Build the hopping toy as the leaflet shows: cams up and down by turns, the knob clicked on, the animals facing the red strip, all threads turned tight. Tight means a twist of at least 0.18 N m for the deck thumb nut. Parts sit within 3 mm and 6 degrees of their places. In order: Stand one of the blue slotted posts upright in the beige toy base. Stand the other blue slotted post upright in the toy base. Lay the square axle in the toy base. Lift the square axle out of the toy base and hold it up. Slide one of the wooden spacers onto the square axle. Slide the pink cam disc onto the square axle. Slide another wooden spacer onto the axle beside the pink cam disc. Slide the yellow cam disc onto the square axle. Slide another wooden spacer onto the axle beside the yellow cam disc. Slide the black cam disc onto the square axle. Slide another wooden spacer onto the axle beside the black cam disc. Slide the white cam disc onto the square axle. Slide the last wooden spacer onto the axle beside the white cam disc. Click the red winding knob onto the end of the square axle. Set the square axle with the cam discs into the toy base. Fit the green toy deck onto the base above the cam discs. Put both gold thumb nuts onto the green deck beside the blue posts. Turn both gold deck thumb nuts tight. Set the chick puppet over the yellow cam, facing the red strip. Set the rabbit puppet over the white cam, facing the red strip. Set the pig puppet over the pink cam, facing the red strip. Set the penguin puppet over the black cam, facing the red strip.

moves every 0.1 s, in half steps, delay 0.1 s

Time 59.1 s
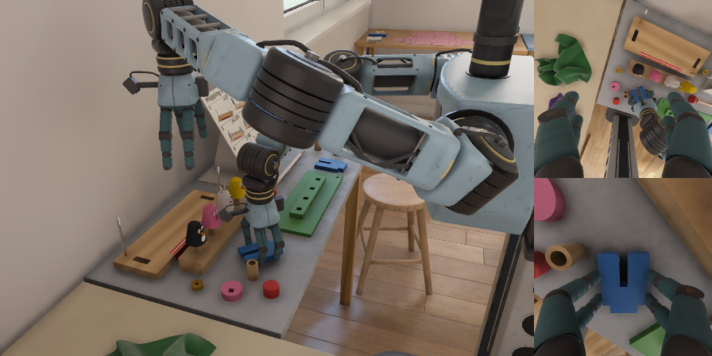C528 R491651452500600500459500591053t519466630i519535631m481535631r481466631e540569504 L460578430500600500504500600111t519566631i519434631m481434631r481566631e505538371

R504444499
R502460501
hold
hold
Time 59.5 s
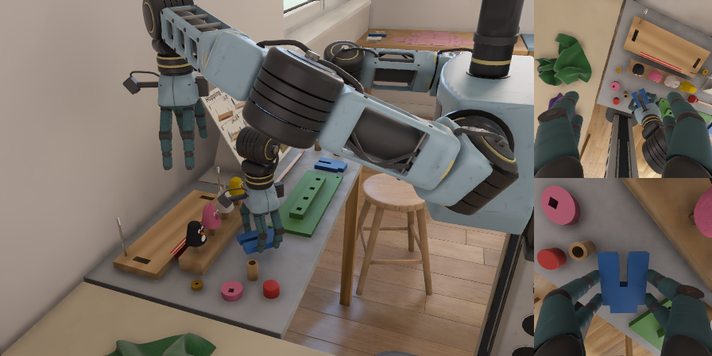C528 R491643451500600500459500591053t519466630i519535631m481535631r481466631e540564505 L460578430500600500504500600111t519566631i519434631m481434631r481566631e505538371

hold
R504498499
R504490499e500488498 L504490501e500488502
R504474501e500474498 L504474499e500474502
R502458501e500458498 L504456501e500458502
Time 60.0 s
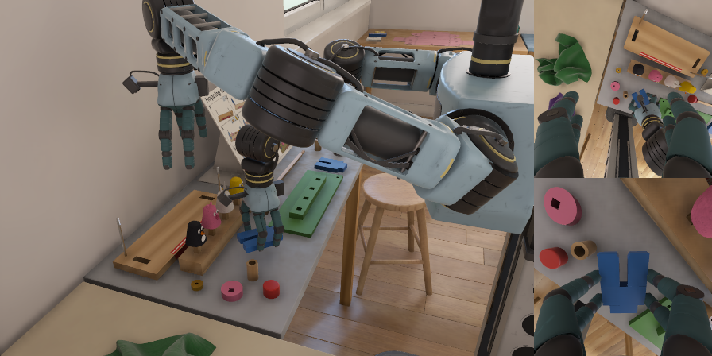C528 R491642451500600500459500591053t519466630i519535631m481535631r481466631e540563505 L460578430500600500504500600111t519566631i519434631m481434631r481566631e505538371

R502442501e500448500 L504442501e501448504
R502432501e500440500 L502432501e501442506
R502430501e500440502 L502432501e501442506
R502438501e500444500 L502438501e500444506
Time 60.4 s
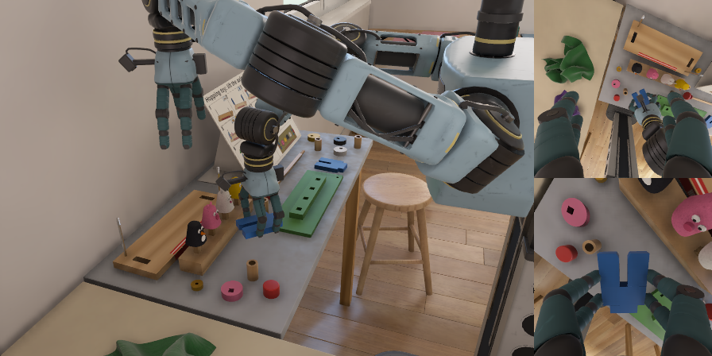C528 R491632451500600500459500591053t519466630i519535631m481535631r481466631e540554505 L460567430500600500504500600111t519566631i519434631m481434631r481566631e506529371

R502442501e500448500 L502442501e499446504
R502446501e500448498 L502446501e499448502
R502450501e500450498 L502450501e498448500
R502460501e499456496 L504460501e498454499
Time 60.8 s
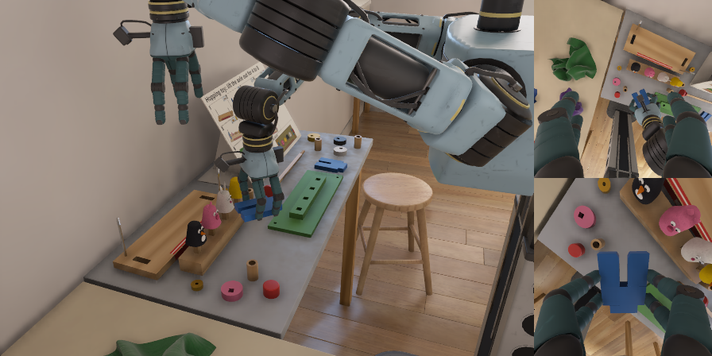C528 R491622451500600500459500591053t519466630i519535631m481535631r481466631e540544505 L460557430500600500504500600111t519566631i519434631m481434631r481566631e506519371

R502476501 L504476501e498470500
hold
hold
hold
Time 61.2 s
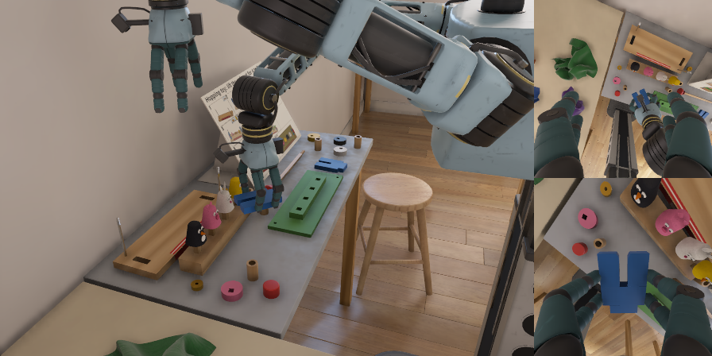C528 R491618452500600500459500591053t519466630i519535631m481535631r481466631e540538505 L460554430500600500504500600111t519566631i519434631m481434631r481566631e506513370

B501498499
B506490495
B514479489
B521468483
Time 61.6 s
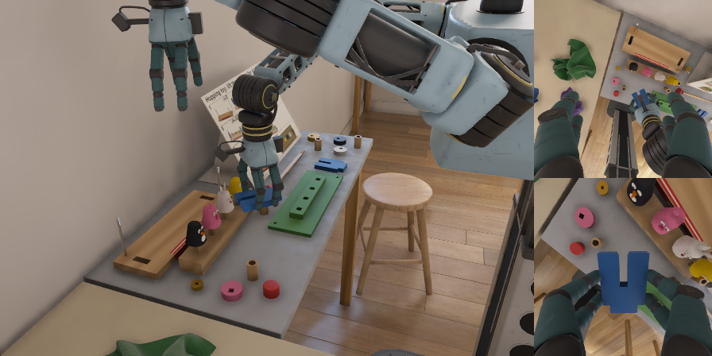C528 R491617455500600501459499591053t519466630i519535631m481535631r481466631e540538507 L460553433500600501505499600111t519566631i519434631m481434631r481566631e505513373

B527459478
R502500508 B530453475
B532450473
B532449473
